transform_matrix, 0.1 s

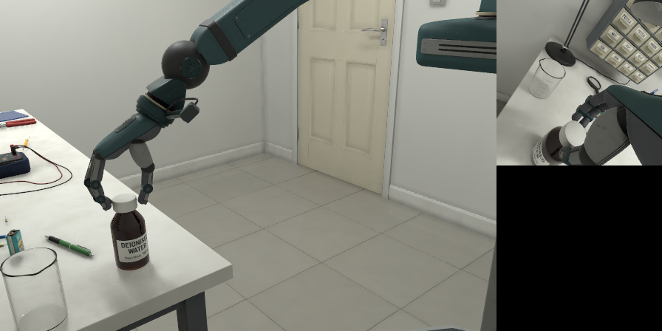R 264 758 120, -5 6 -100, 37 93 4, 41, tips 15 19 124, 24 74 125, 6 74 125. Camera -405 992 417, 76 -55 -34, -60 -80 -4
matrix: -0.928 0.370 -0.054 0.264 0.366 0.929 0.059 0.758 0.072 0.035 -0.997 0.120; gripper: 0.041; thumb: 0.015 0.019 0.124; index: 0.024 0.074 0.125; middle: 0.006 0.074 0.125

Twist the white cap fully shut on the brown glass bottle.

matrix: -0.984 0.072 0.163 0.263 0.077 0.997 0.027 0.758 -0.161 0.040 -0.986 0.122; thumb: 0.015 0.019 0.125; middle: 0.006 0.074 0.126
